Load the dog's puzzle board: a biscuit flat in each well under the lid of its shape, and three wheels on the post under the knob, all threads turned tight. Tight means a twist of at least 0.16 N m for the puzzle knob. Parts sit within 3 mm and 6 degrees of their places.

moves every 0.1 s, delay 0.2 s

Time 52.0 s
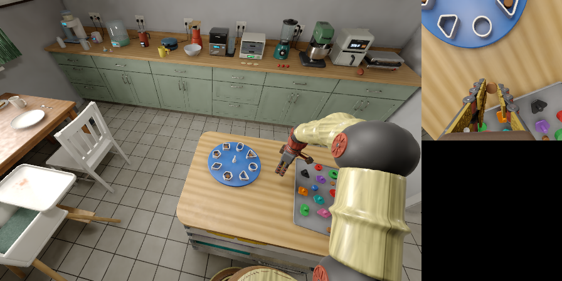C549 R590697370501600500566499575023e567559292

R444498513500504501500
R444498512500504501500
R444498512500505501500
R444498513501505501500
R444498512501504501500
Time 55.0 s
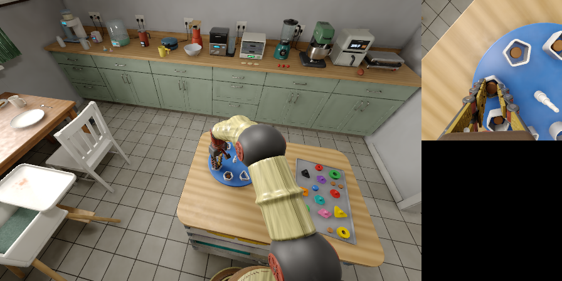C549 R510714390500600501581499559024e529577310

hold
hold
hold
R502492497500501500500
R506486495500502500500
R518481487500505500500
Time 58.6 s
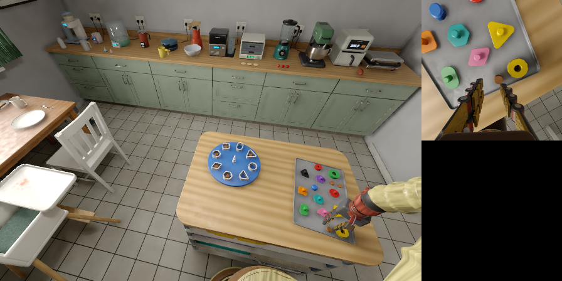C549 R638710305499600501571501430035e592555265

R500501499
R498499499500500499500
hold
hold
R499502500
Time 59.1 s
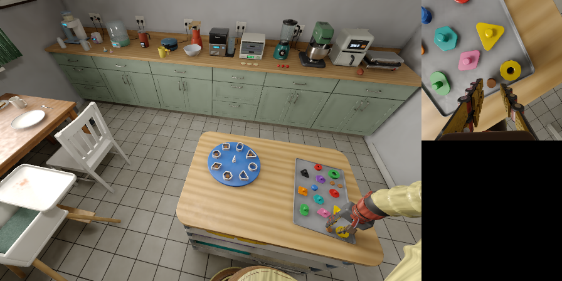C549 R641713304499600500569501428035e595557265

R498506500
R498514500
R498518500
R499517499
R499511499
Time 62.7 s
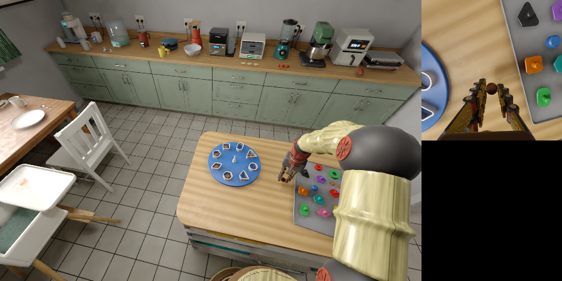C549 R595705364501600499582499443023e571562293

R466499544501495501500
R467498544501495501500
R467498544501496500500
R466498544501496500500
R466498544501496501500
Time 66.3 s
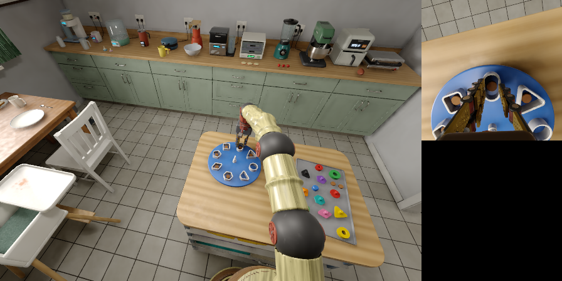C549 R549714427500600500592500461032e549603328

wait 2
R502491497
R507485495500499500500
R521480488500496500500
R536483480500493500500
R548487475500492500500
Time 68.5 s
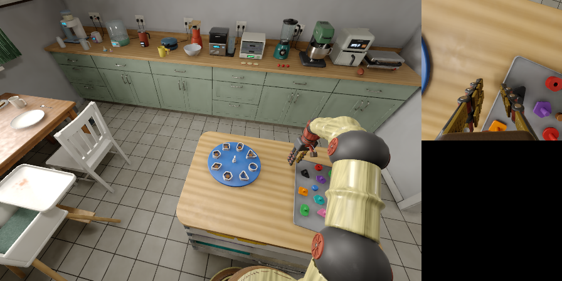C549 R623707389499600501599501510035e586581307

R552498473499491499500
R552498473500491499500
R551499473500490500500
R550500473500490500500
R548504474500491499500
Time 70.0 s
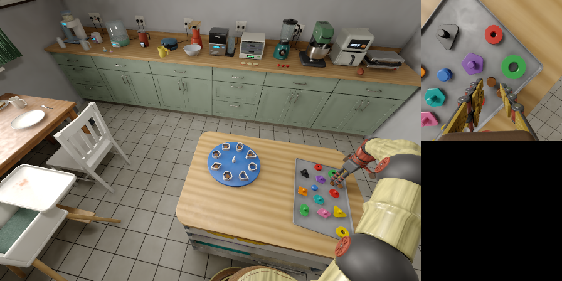C549 R673712363499600500591500542035e612588296

hold
R497498500
R496498500
R497498500
hold
hold
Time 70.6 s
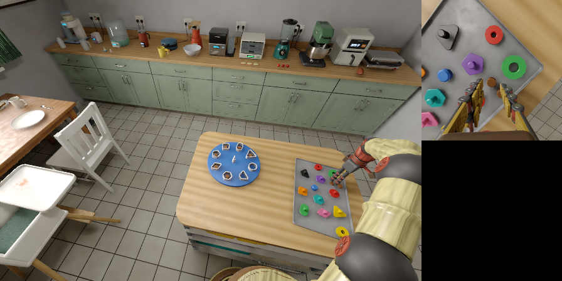C549 R673713364499600500591500542035e612588296

R499502499
R499506499
R499514499
R499518499
R498517499
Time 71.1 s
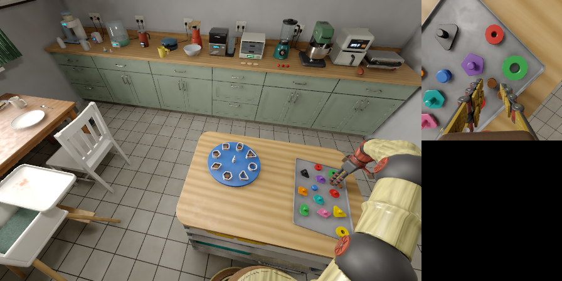C549 R673715364499600500591500542035e612589297

R498512499
hold
hold
R499497499
R499498499500500499486
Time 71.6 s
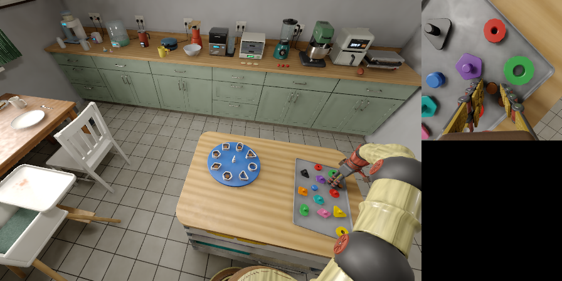C549 R672722364499600500591501542035e613594298

hold
hold
hold
hold
hold
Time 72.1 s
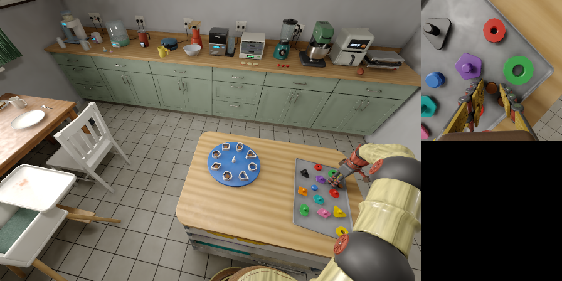C549 R673722364500600500591500542031e613593298

hold
hold
R498491499
R496481499
R488468500
R477461500500501500500
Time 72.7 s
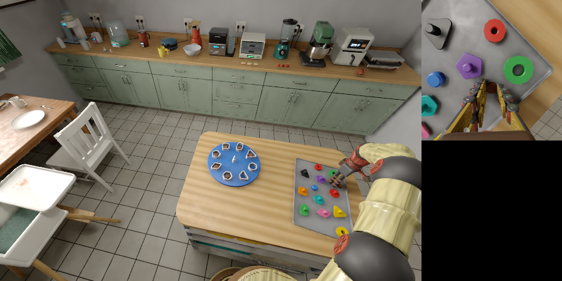C549 R672720363500600500591500542022e613593298

R461465502500502500500
R449476503500502500500
R441489504499502501500
R440494504499503501500
R440498504500503501500
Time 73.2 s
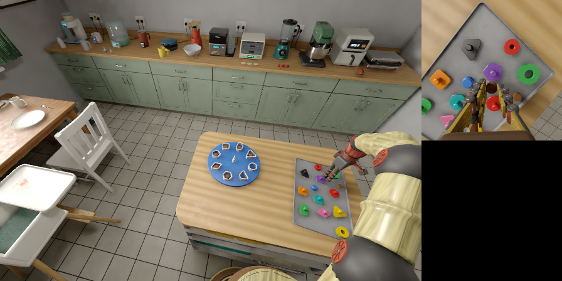C549 R656706365501600501592499540022e603578295

R440498503500503501500
R440498502500503501500
R440498502500503501500
R440499503500503501500
R440499504500503501500
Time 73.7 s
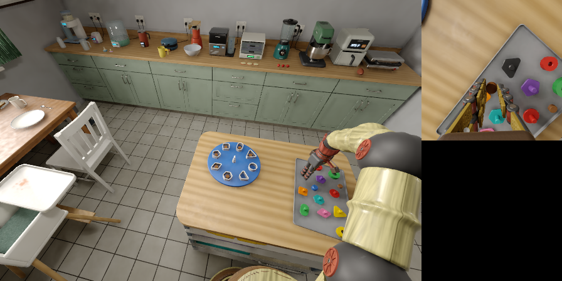C549 R626705367501600500594499535022e588569295

R440499503500503501500
R441498503
R441498502500502501500
R441498503500503501500
R442498503500503501500
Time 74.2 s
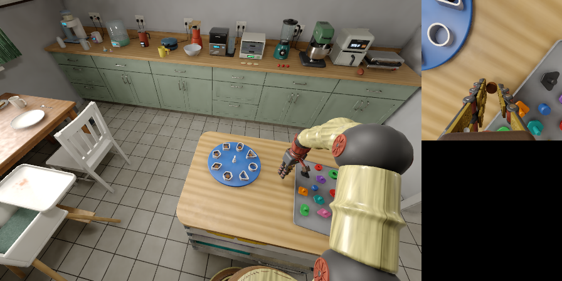C549 R600705369501600500595499531022e573564296

R442498503500503501500
R442499502500503501500
R442499502500503501500
R444500502500502501500
R448501503500502501500
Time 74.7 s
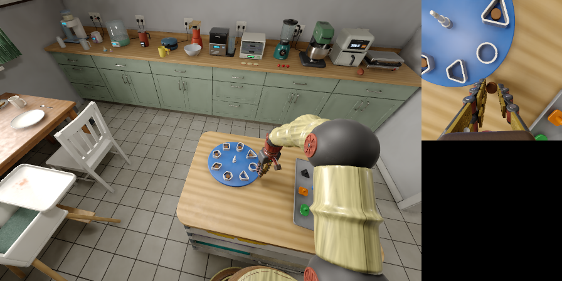C549 R567705372501600500597499525022e558562296

R461503502500502501500
R476503501
R491502499
hold
hold
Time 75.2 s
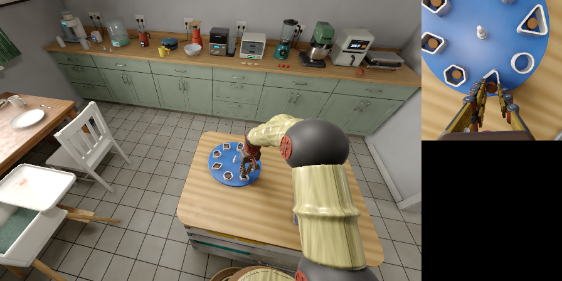C549 R547707373501600500598499522022e548563298

hold
R500498499
hold
hold
R502499498
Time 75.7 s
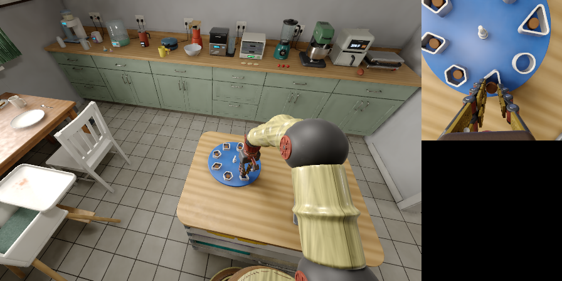C549 R547707373500600500598500522022e548563298

hold
hold
hold
R501504500
R502510500
R502514499
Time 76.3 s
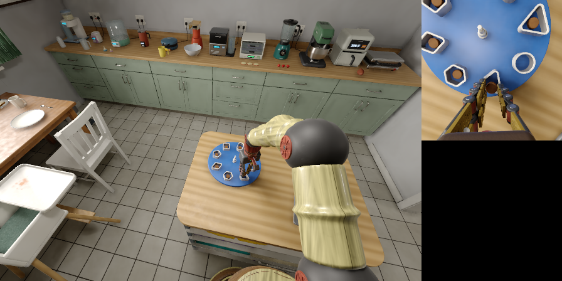C549 R547707373500600500598500522022e548563298

R501512499500500500512
R500507498
Re500501507
hold
hold
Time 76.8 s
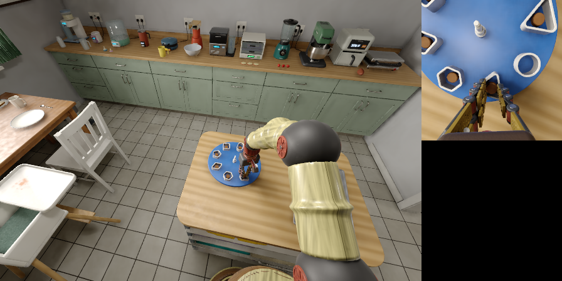C549 R547714373500600500598500522022e548566301

R501498499
hold
hold
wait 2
R503492499
R507486498
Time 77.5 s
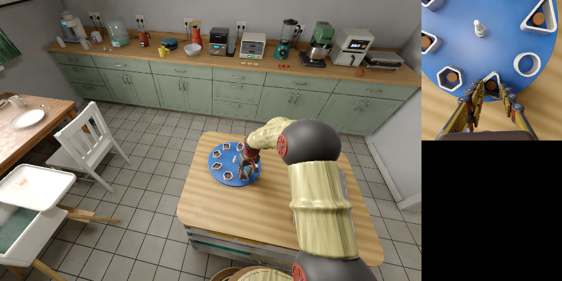C549 R548713373500600500597500522035e548566302

R522481497501499501500
R538483494501498501500
R551488494500497500500
R555493494500496499500
R556497494500496499500
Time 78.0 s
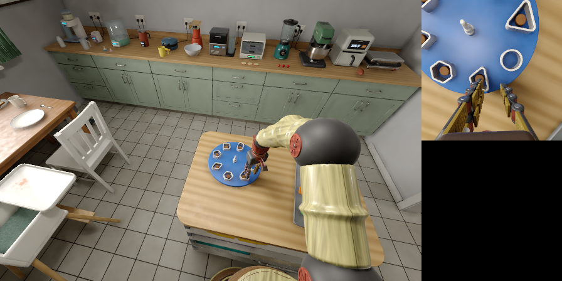C549 R558707372499600501597500524035e553562298

R556498494500496500500
R556499493500496500500
R556499493500496499500
R557499493500497499500
R557498494500497499500
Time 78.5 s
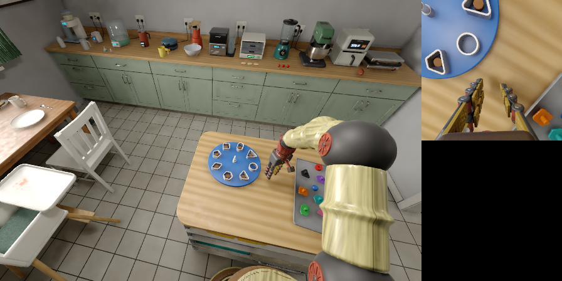C549 R586707369499600501595501531035e566562296

R557498493500496499500
R556499493500496499500
R556498493500496499500
R556498494500496499500
R556498494500497499500
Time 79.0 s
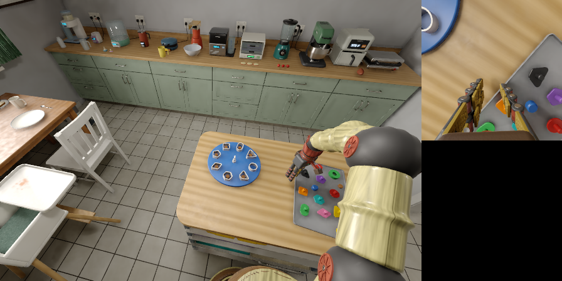C549 R614707366499600500593501537035e580566295

R556499493500497499500
R556499493500496499500
R556498494500496499500
R556498494501496499500
R555499494501497499500
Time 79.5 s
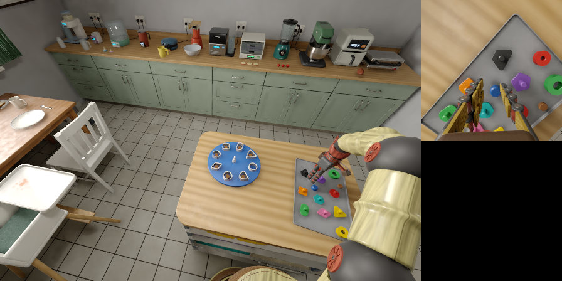C549 R642707363499600500590501543035e594572294

R555499494500497499500
R554501494500496499500
R551504495500496498500
R545509494500497499500
R531510496500498499500
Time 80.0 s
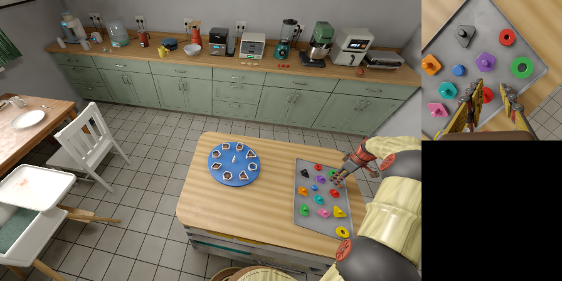C549 R670708360499600500587501549035e608582294

R516511498
R504506499
R499501499
hold
hold
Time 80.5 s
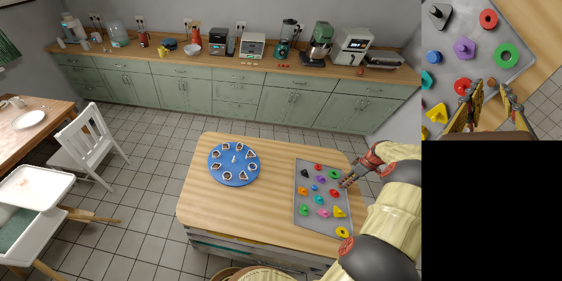C549 R681713359499600500586501551035e616591294

hold
hold
hold
R497498500
hold
hold
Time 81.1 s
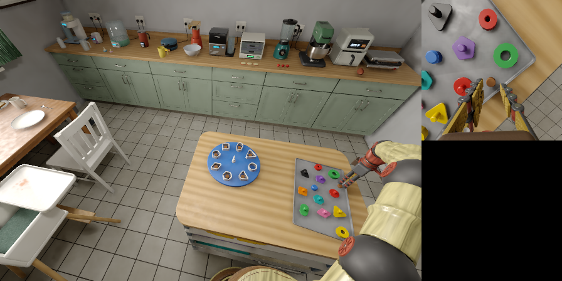C549 R682713359499600500586500551035e616591294

R498498499
hold
hold
R498502499
R498506498
R498514498
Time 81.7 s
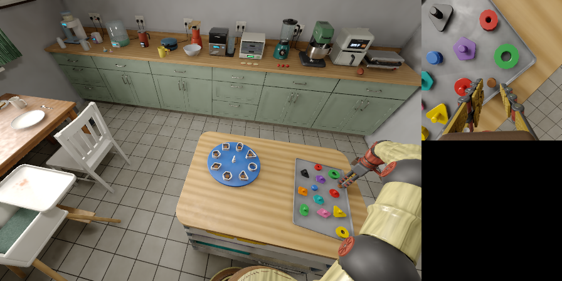C549 R681713359500600500586500551035e616591294

R499518499
R499517499
R499511500
R499503500501500499500
hold
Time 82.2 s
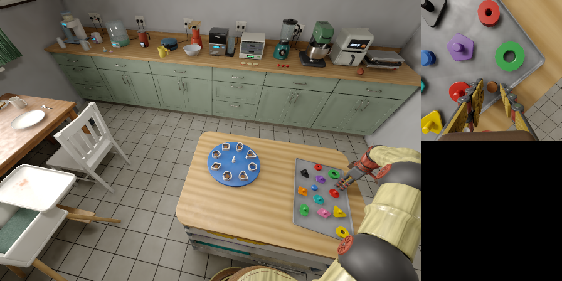C549 R681721359499600500586501551035e617595295

hold
R499498499500500500486
R499499499
hold
hold
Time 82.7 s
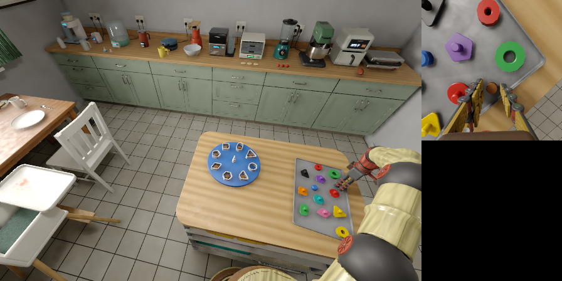C549 R681722359500600500586500551035e618596295

hold
hold
hold
hold
hold
